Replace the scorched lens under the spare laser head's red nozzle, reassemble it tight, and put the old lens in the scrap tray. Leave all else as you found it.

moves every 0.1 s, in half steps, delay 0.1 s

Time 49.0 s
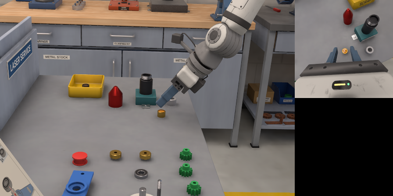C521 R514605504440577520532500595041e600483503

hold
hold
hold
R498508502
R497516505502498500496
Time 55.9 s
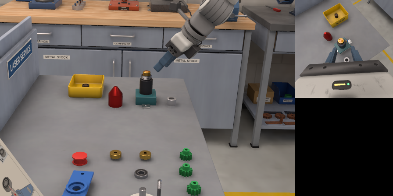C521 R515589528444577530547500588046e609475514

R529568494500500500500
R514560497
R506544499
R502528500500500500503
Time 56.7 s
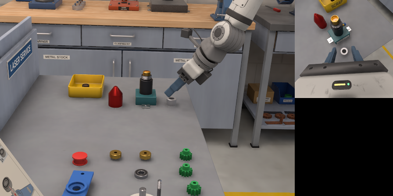C521 R522606526443577530547500588049e601481512

hold
R500508500500500500496
R500518500500500500492
R500526500
R500528500500500500494
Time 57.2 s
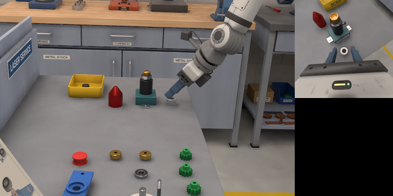C521 R522608526443577530547500589042e600482512

R500524500
R500516500
R500510500
hold
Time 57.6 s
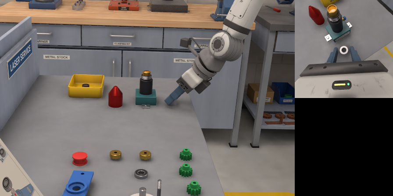C521 R522612526443577530547500589040e597485512

hold
hold
R502500500500500500483
hold
hold
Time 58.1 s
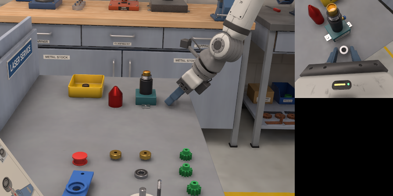C521 R522613526443577530547500589038e596485512

hold
hold
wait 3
R500492500
R500482500
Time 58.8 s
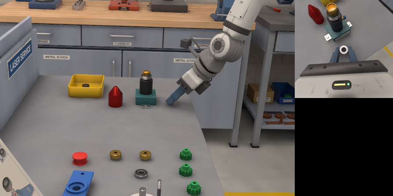C521 R522613526443577530547500589028e596485512

R500462500
R498442500
R492420501
R485408505
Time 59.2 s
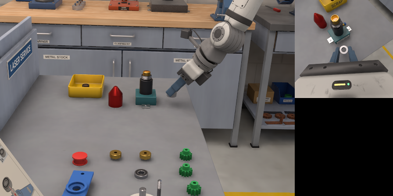C521 R522604526443577530546500589028e601481512

R471412507500502502500
R459426510
R444446515
R434462518500502500500
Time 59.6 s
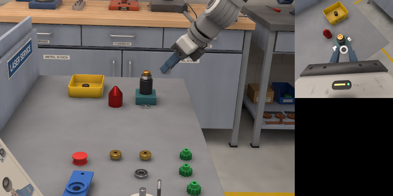C521 R516588528443577530547500588028e610474513

R438482518
R449496512
R471510507
R489516504
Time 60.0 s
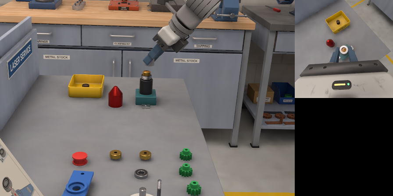C521 R504585531444577531548500588028e606477515

R498516502
R500512500
R500506500
hold
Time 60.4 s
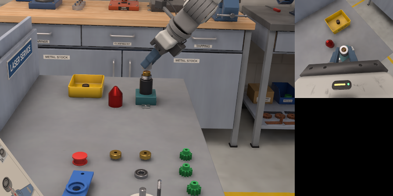C521 R504588531444577531548500588028e603479515

hold
hold
R500500500
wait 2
R500502500
R500504500
R500508500
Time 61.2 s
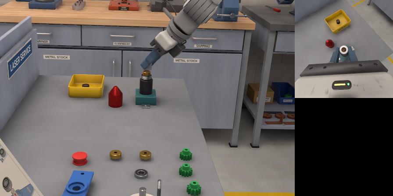C521 R504588531444577531548500588028e603479515

R502510500
R502510502
R500510502
R500508500
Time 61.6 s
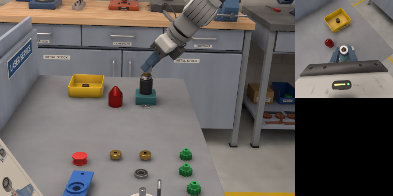C521 R504590531444577531548500588028e602480515

R500508500
hold
hold
hold
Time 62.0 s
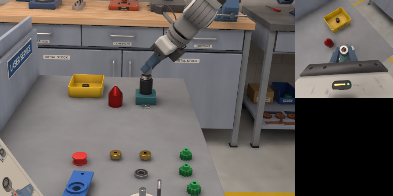C521 R504591531443576531548500588028e601481515

R500502500500500498514
hold
hold
hold
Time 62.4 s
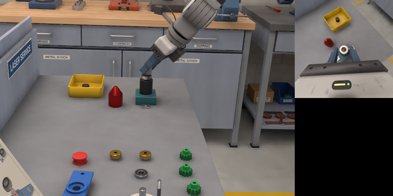C521 R504591531444577531548500588041e601481515

hold
hold
R500490500
R500478500
R498462500499500496500
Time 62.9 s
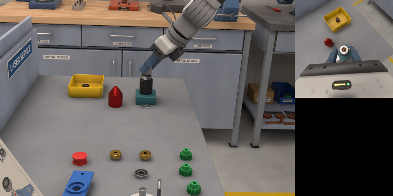C521 R503590531444577531548500588042e601481515

R493456497497500493504
R479464494493500485500
R465480488492500479508
R456496482489498472500
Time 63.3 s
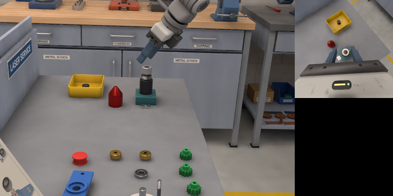C521 R501583531450582528548500588049e604479515

R453504476486496468504
R455504476484496468500
R457506476482496469505
R457510477482496469500
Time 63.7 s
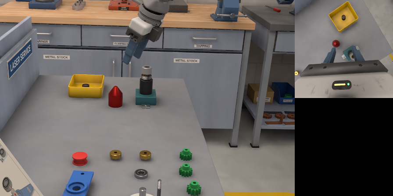C521 R492583526468593519546498589058e595487516

R459518477484496466503
R464530480484498468500
R470542483484498470500
R484546491488498478500
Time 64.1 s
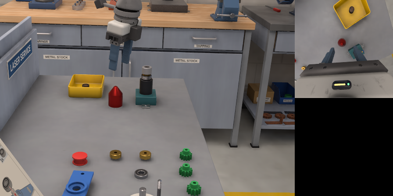C521 R484587522489599506544499590062e581503517

R493544495491498483500
R499532496494500491500
R500522498497500494503
R500512500
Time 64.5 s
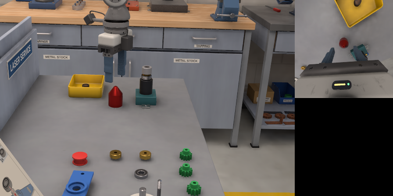C521 R482595521500600500543500590062e573518518

R500506500
hold
hold
hold
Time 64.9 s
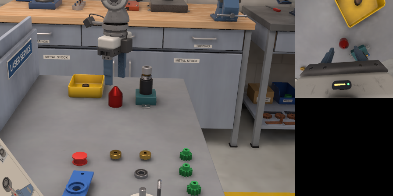C521 R482597521500600500543500590065e572520519

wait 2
R502512500500500500497
R502528500500500500492
R502548500
R500558500500500500496
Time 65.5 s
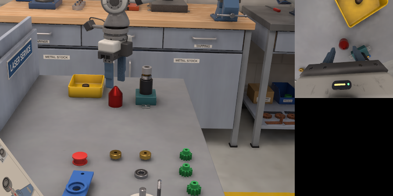C521 R482600521500600500543500590057e572520518

R502554500
R502544502
R502530502
R500520500
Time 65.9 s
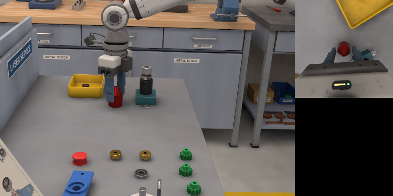C521 R482610521500600500543500590053e571524519

R500512500
hold
R500502500
R500500500500500500478
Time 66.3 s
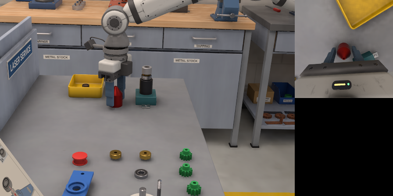C521 R482613521500600500543500590053e570526519

hold
hold
hold
hold
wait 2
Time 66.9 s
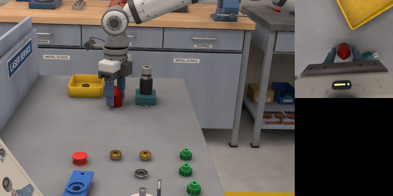C521 R482613521500600500543500590048e570526519

hold
hold
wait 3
R500490500
R500478500
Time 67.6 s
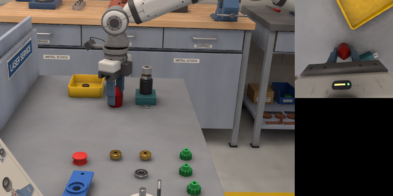C521 R482613521500600500543500590039e570526519

R500450500500498502500
R502426502500496502500
R507402505500492500500
R518396509500490498500
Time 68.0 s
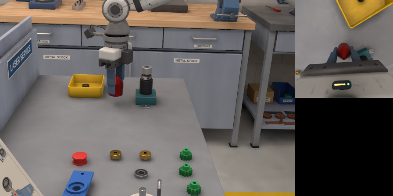C521 R483602521499600500541500591039e572521518

R531402515500490500500
R549418521500490500500
R567440532500490500500
R576460539500492498500
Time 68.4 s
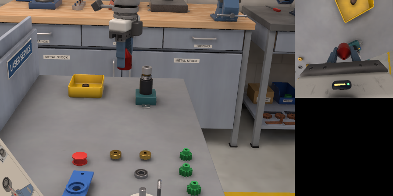C521 R490584524500600500534500594039e579507520

R572480535500494498500
R556494526
R534508516500498500500
R514516508500498500500
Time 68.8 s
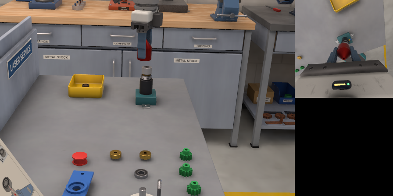C521 R503581530500600500531500595039e589493523

R504516501
R500514500
hold
R500502500
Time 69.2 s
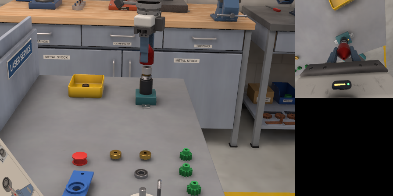C521 R504584531500600500530500595039e590492523

R500500500
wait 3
R500500500
R502504500
R502508500
R502510500
